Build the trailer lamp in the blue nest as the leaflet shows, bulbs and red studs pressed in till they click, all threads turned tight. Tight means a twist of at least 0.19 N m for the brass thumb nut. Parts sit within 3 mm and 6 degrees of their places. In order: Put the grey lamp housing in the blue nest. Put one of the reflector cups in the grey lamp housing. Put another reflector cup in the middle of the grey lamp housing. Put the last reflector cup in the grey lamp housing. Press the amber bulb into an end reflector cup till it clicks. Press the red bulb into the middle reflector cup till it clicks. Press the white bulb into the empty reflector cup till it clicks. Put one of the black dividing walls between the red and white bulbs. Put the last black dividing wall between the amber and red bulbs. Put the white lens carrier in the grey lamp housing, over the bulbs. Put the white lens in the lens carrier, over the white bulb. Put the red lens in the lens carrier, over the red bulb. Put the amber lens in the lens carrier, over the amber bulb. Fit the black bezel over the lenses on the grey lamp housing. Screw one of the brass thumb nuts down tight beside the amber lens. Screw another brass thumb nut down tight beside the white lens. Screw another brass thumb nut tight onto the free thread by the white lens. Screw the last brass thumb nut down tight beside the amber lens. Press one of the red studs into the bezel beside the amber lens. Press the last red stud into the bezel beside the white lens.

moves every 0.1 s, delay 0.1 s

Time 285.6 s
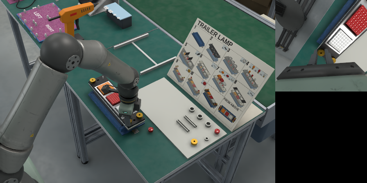C545 R495755465500600500521500598024e455631416

R500500500500500500495
hold
hold
hold
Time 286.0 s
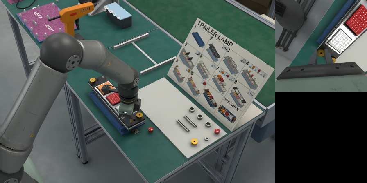C545 R495755465500600500521500598024e455631416

hold
R500500500500523500500
R500500500500546500500
R500501500500554500500
R500501500500554500500e484500515
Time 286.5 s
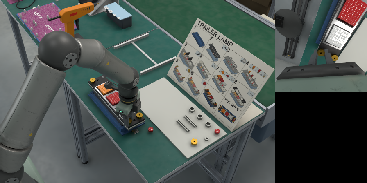C545 R495755465500600500554500584024e453631419

R500501500500553500500
R500501500500554500500
R500501500500554500500
R500501500500554500500
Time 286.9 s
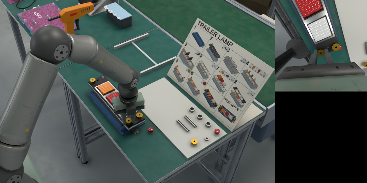C545 R495755465500600500600500506024e445631426

R500501500500554500500
R500501500500554500500
R500501500500554500500
R500501500500553500500e485505516
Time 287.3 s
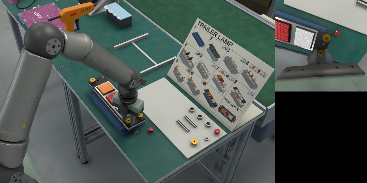C545 R495755465500600501578500438024e441632430

R500501500500553500500
R500501500500554501500
R500501500500554501500
R500501500500554500500
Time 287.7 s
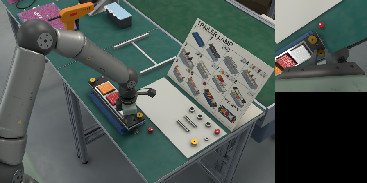C545 R495755465500600500496500400024e434635438

R500501500500554500500
R500501500500553500500e485511517
R500501500500553500500
R500501500500550500500
